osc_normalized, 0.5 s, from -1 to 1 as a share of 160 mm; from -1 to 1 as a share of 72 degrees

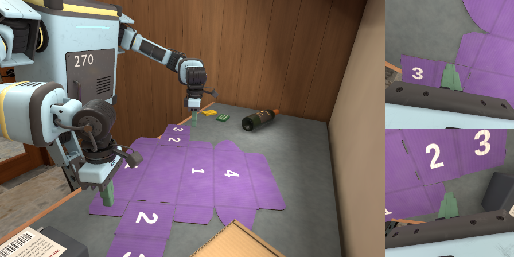R 473 -411 70, 0 0 -100, 28 -96 0, 0. L 499 107 78, 1 0 -100, 29 -96 0, 0. Base. Camera 798 -729 450, -31 86 -41, 93 36 3

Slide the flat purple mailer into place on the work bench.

[0.024, -0.010, -0.377, 0.001, 0.001, -0.008, 1.00, 0.016, -0.003, -0.394, 0.000, 0.002, -0.007, 0.99, 0.000, 0.000, 0.000]
